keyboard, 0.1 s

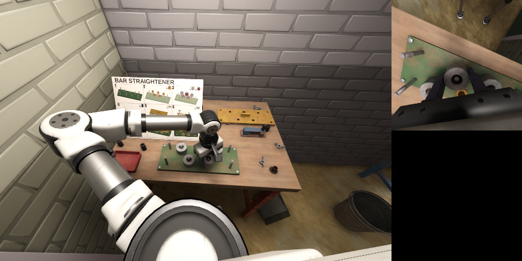R 54 572 319, 5 100 -7, -85 0 -53, 52. Base. Camera 628, 0 76 65, 100 0 0

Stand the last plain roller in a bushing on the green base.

> f4 s1 x6
